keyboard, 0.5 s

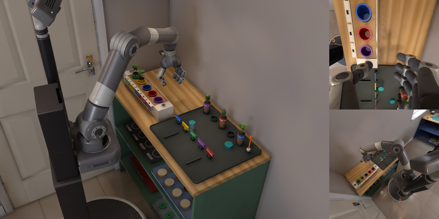R 34 1113 1656, 3 100 2, 87 -4 48, 62, tips 0 -43 176, 30 42 178, 0 42 179, -30 41 178. Base. Camera 1309, 0 62 78, 100 0 0

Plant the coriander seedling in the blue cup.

> d88 f4 s77
